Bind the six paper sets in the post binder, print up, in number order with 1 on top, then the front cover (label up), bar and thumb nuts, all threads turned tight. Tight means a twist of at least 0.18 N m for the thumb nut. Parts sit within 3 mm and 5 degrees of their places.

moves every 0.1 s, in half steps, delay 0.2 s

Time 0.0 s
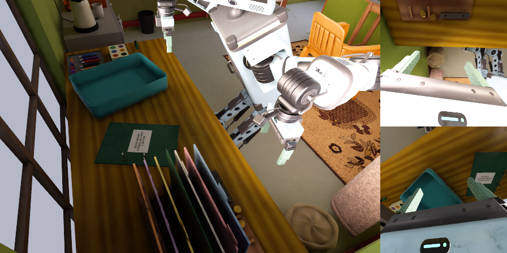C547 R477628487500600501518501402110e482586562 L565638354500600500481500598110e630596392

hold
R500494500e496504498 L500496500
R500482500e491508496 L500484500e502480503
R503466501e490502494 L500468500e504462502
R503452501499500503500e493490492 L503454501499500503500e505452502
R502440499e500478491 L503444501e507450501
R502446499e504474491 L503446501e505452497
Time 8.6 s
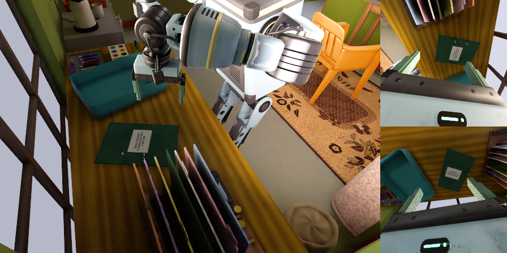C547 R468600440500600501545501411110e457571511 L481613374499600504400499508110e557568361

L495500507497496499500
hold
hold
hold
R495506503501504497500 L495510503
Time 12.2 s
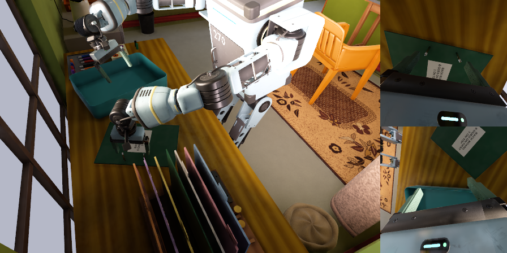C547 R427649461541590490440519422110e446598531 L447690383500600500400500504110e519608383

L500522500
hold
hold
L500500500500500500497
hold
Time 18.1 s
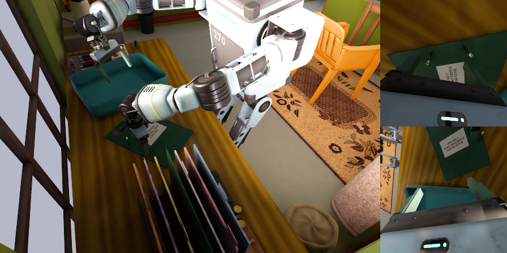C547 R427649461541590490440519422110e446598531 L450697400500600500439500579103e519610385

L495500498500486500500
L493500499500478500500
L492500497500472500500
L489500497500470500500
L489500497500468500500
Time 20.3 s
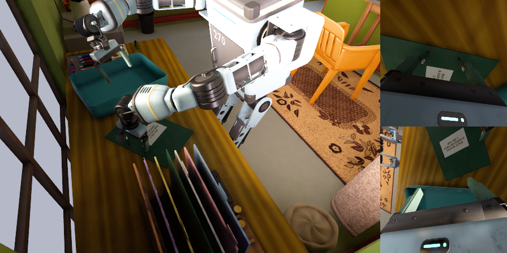C547 R427649461541590490440519422110e446598531 L446697399500600500412500548099e516612388

hold
L500500500500500500494
hold
hold
hold
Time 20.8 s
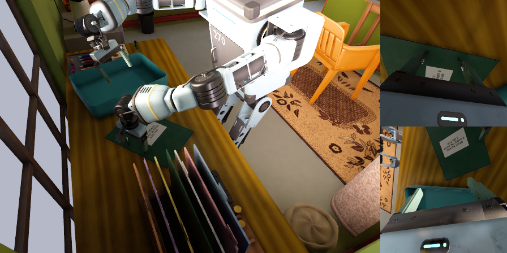C547 R427649461541590490440519422110e446598531 L446697399500600500412500548092e516612388

L500500500500500500494
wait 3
L501498502500504500500
L500498504500508500500
L501498506500512500500
L502498508500516500500
L503496510502520499500e498492501
L502496512502522499500
L501496515502524499500
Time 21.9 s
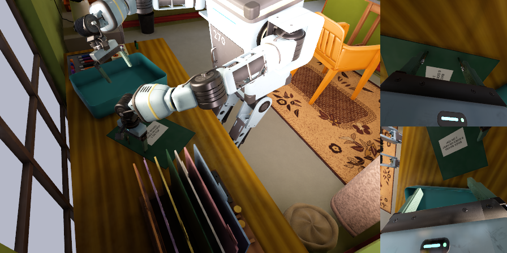C547 R427649461541590490440519422110e446598531 L447697400500600499416500554091e516612388

L504498516502526499500
L504498516503526501500
L505498513502526499500
L503498514502526499500
L503498514502526499500
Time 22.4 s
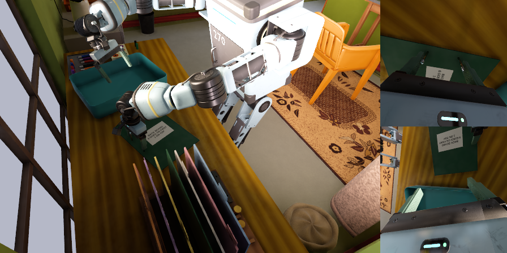C547 R427649461541590490440519422110e446598531 L447697404500600499431500572091e516611389

L503498514500526500500
L503498514500524500500
L504498516502526499500
L503500519502526499500e496494505
L501498520500526500500
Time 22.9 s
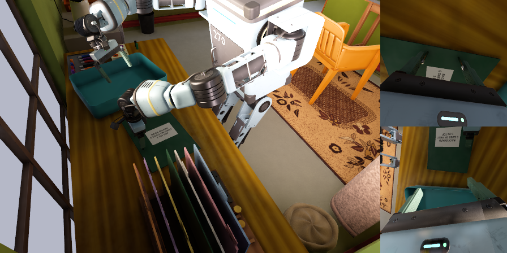C547 R427649461541590490440519422110e446598531 L448697407500600499449500586092e516611389

L501498520500526500500
L501498520502528499500
L500498522502526499500
L499498523501526502500
L500498522501526502500
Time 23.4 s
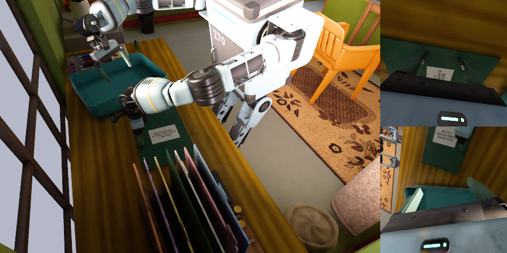C547 R427649461541590490440519422110e446598531 L448697412500600499472501596091e515611391

L499498521502526499500
L500498522502526499500
L500498522500526500500
L500498522500526500500
L499500521500524500500e493496513
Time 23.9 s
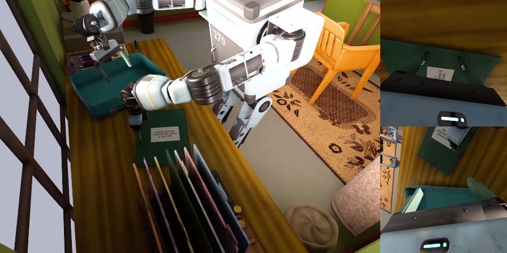C547 R427649461541590490440519422110e446598531 L448697418500600500496500600091e513611392

L500500518502522499500
L498498514502518499500
L499500512502514499500
L500500509500512500500
hold
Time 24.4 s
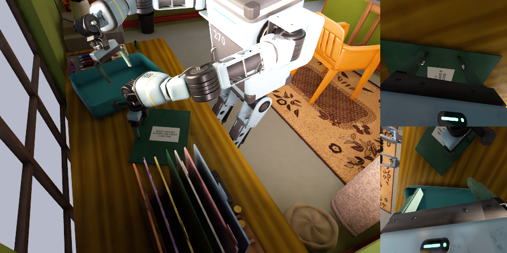C547 R427649461541590490440519422110e446598531 L448697423500600500515500599091e512611395

L501498502500504500500
hold
hold
hold
hold
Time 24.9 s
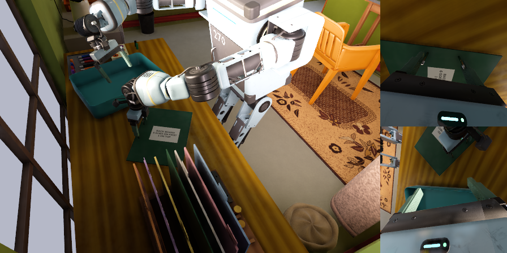C547 R427649461541590490440519422110e446598531 L448697425500600500522500598091e512611396

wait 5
L500498500502500499510
L500498500502500499508
hold
hold
L502500499500500500507
hold
hold
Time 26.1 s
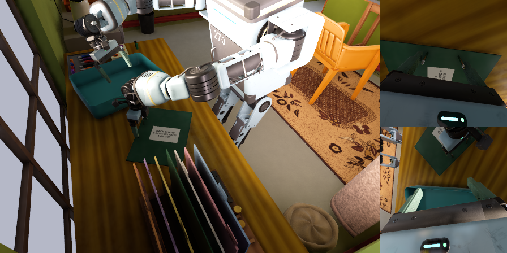C547 R427649461541590490440519422110e446598531 L448697425500600501522499598099e512611396

hold
L498500501500500500504
L498496501
L500488500
L502478499
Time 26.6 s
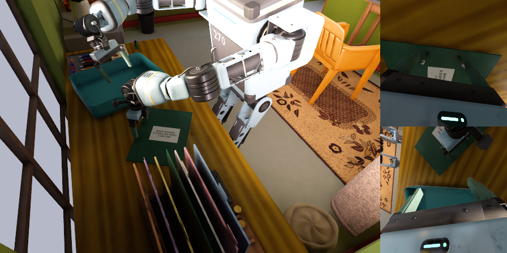C547 R427649461541590490440519422110e446598531 L448697425500600500522500598110e512611396

L501466497500502500493
L501454493499502498500
L503446480498506496494
L509444461495510496494e511458474
L513442439495514496494e516456467
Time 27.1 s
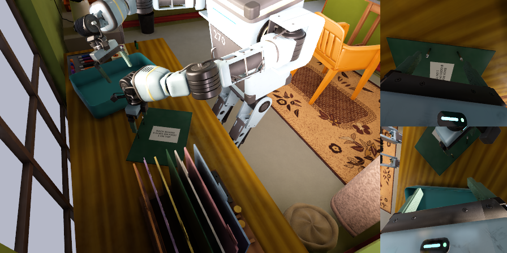C547 R427649461541590490440519422110e446598531 L448688424501600500523500597100e512607393

L518444421495520491494e524462463
R501500497500502500500 L520444408494524489494e526468464
R501506493501506497500 L521446406494524489494e525470466
R502508487502512495500 L520444404494524489494e526468468
R503514480503520492500 L522446403492526489494e524470472
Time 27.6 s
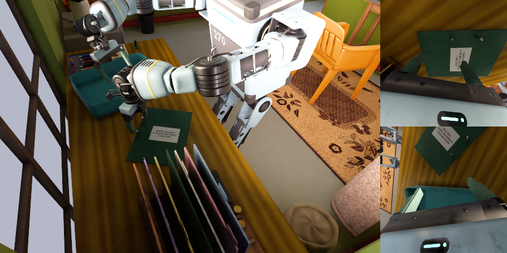C547 R427649460542590490440519423110e446598531 L453672404507600495540502592085e517597384

R504518473505526488500 L522446403492526489494e524472476
R506518468505532488500 L521442401493524490494e523472479
R507522465504534487500 L521444401493524490494e522474482
R507526465506534486500 L522448403494524488494e518478486
R504524464506536486500 L521444401494526488494e516478487
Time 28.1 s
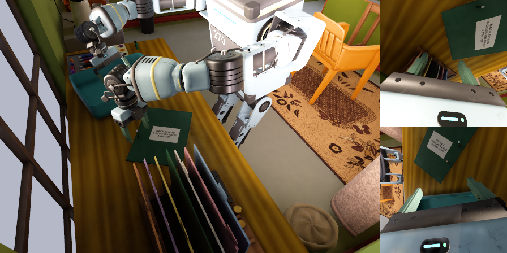C547 R428653454547587483426528439110e447601526 L459657378515598487560502580070e524589377

R503522462504536487500 L521442401493526490494e514478488
R504522464504534487500 L522444403493524490494e512480494
R506522463506534486500 L522446403493524490494e509482495
R504526464506536486500 L526458403492524489494e511486494
R504526464506536486500 L532470402492524489494
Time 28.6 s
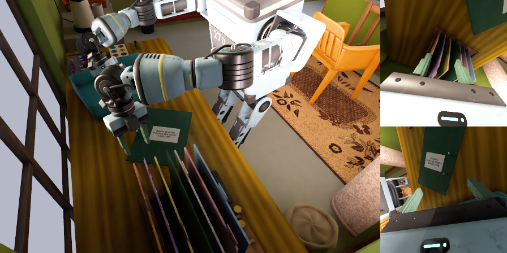C547 R430660444550581471415541467110e449606520 L465641352521595478577498564055e529583373

R503520462504536487500 L541480405491522491494
R504522464504534487500 L550498406492520493494
R505522466504532487500 L553512411492518493494
R502520470503530489500 L550514422493514495494e536502474
R501514477503522492500 L538512439493512495494
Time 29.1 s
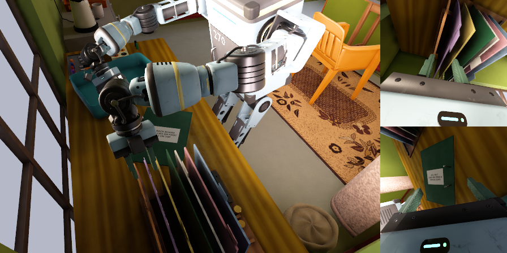C547 R431667434550576459416554499110e452612516 L476637326523591467588495548040e535581369

R500510487502514495500 L524508460495508498494
R501508493502510495500 L514508479497504499494
L506502490499502498494
R499500498 L499500498499500498494
L499500503
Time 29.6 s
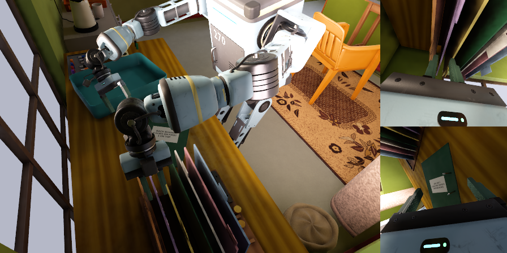C547 R431670429547574453421559513110e454614514 L484639314523589461591494541025e542583364

hold
hold
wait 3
L500502500
hold
hold
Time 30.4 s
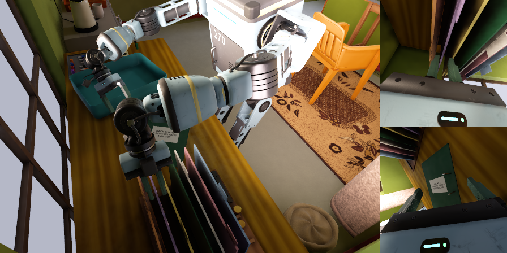C547 R431670429547574452421559513110e454614514 L484639314524589461591493541022e541583364

hold
L503508501
L504518500
L505532502
L505542502501500502496
L505544502
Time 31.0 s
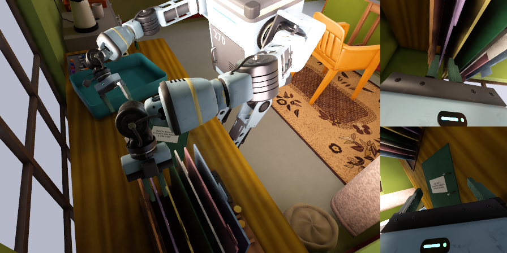C547 R431670429547574452421559513110e454614514 L484642314524589461591493541022e542583364

L504540500500500500500
L500528500
L501516502
L500506500
L500502500
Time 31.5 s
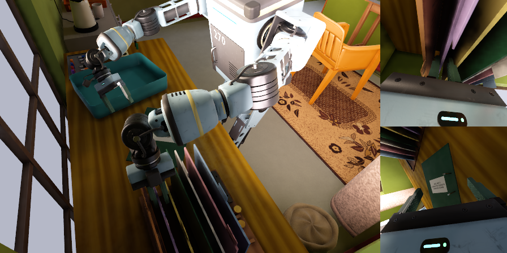C547 R431670429547574452421559513110e454614514 L485652314524589461591494541018e543588363

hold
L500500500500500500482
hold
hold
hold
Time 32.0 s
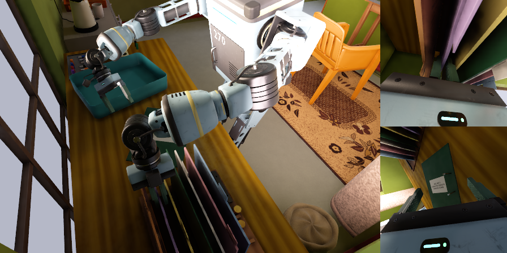C547 R431670429547574452421559513110e454614514 L485652314524589461591494541012e543589362

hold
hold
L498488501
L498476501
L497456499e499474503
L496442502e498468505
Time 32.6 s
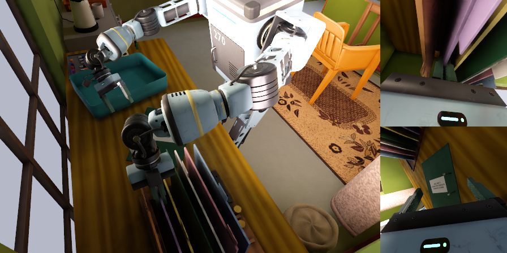C547 R431670429547574453421559513110e454614514 L485651314524589461591494541005e543588362

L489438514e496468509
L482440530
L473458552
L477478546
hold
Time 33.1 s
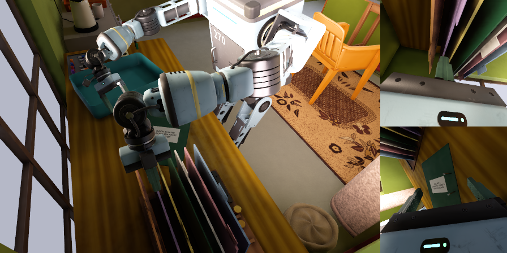C547 R431670429547574452421559513110e454614513 L482636319523589461591494541000e542581364

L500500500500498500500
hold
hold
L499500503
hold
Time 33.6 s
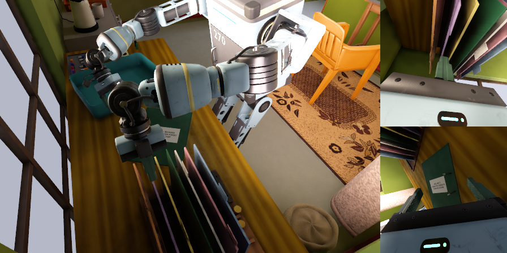C547 R431670429547574453421559513110e454614514 L480635323524589461591494542000e541579366

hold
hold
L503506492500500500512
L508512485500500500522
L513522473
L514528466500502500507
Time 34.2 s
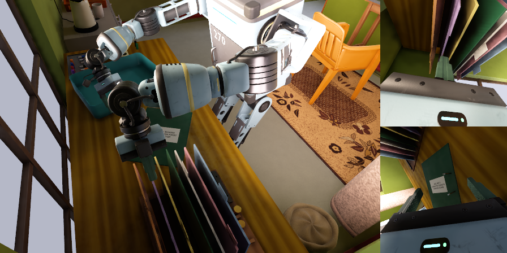C547 R431670429547574452420559513110e454614514 L480635323524589461591494541000e541579366

L513538468
L510542479500502500497
L507548492
L504548498
L503540501
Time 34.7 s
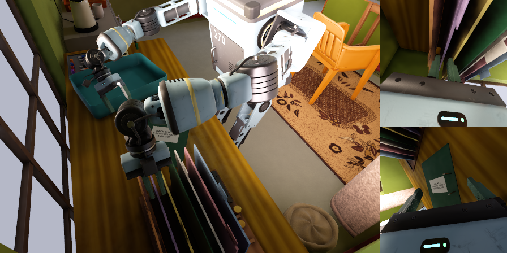C547 R431670429547574452421559513110e454614514 L484643316524589461591493540018e542585364

L501526502
hold
L500502500
L500500500500500500482
hold
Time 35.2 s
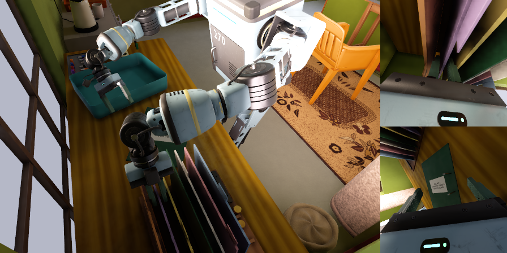C547 R431670429547574452421559513110e454614514 L484652316524589461591493540018e542589363

hold
hold
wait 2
L500496500
L500492500
L499484498
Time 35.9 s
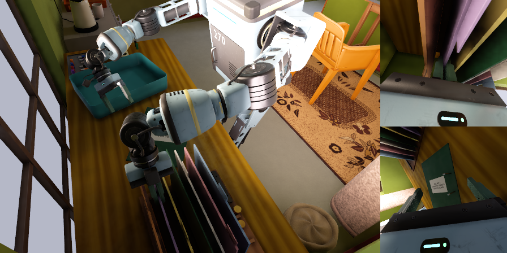C547 R431670429547574452421559513110e454614514 L484652316524589461591493540005e542589363

L499478498
L497474499e500482504
L497472499
L497472499
L500476500
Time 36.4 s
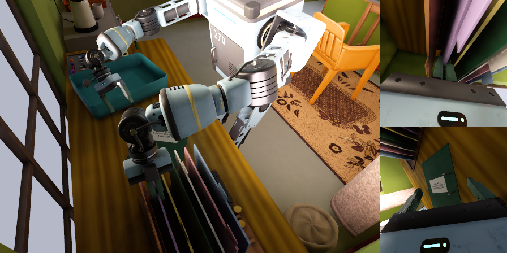C547 R431670429547574452420559513110e454614514 L484647315523589461591494540005e542586363

L500484500
L500490500
hold
hold
hold
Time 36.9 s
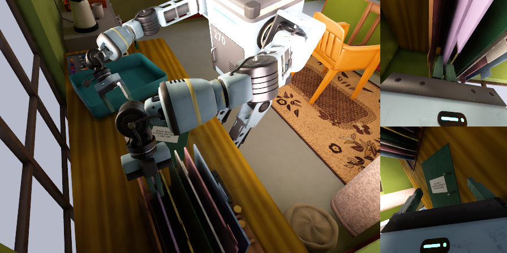C547 R431670429547574452421559513110e454614513 L484642315524589461591493540005e542584364

L500490500
L496478502
L489468514
L484468533500498500500
L474472554
L465476572e478478518
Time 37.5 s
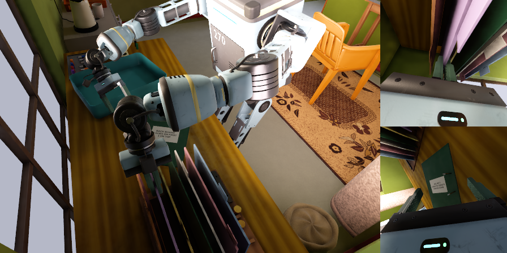C547 R431670429547574452420559513110e454614513 L483638316523589461591494540005e542582364

L460486588499498498500e470480525
L458494596e466488529
L455494600e460494532
L455496600500498500500e459492537
L455500600
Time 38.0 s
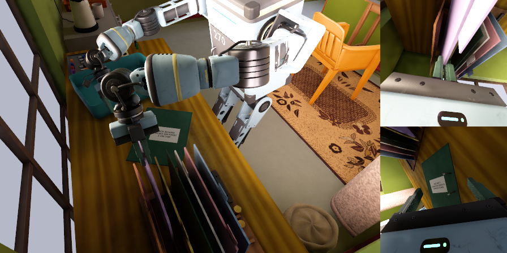C547 R431670429547574452421559513110e454614514 L473633337525589461591494542005e535578370

L454496598499498498500
L454494598
L455496600499498498500
L455496600500496500500e451502566
L456498597e451504571
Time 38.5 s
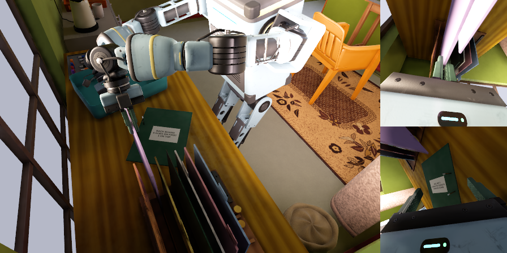C547 R431670429547574452421559513110e454614514 L461632363526588460590493543005e523577382

L461496590502496499500e457508570
L470498581504494500500e466510560
L483498563506488503500
L496498545508482507500
L511502526514474509500
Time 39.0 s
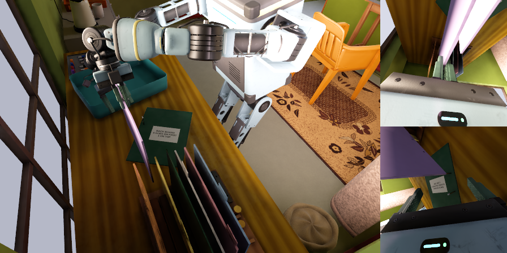C547 R431670429547574453421559513110e454614513 L450631389527589463588492547005e511579399

L521500514517470511500
L526498507519470510500
L526498507519470510500
L524500508517470511500
L524500508517470511500e539494448
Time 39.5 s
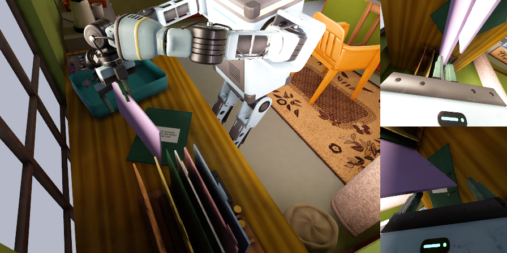C547 R431670429547574452421559513110e454614513 L452631396526595481576493565005e514579393

L524498508519470510500
L525498505519468510500
L523500506517468511500
L523498506517470511500
L522498507519470510500
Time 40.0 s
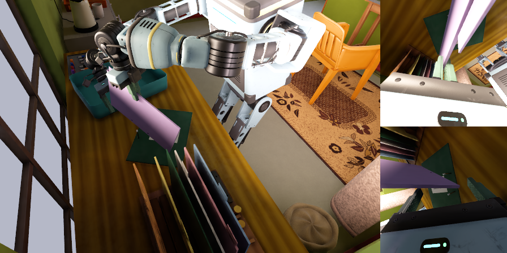C547 R431670429547574452421559513110e454614514 L459631398516599504555488583005e525578379

L522498507519470510500
L522498507517470511500
L522496504517470511500e555504462
L522496504519470510500e556504464
L521496505519470510500
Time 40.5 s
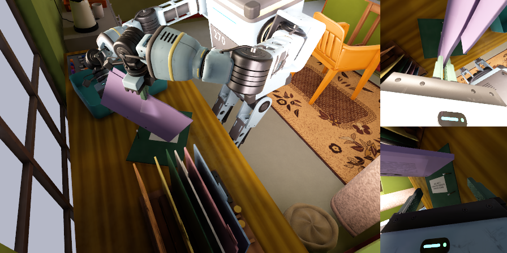C547 R431670429547574452421559513110e454614514 L465631400501597522532478592005e538581367

L521498505519470510500
L520494503517470511500
L522496502517470511500
L522498504519472510500
L522496502519472510500
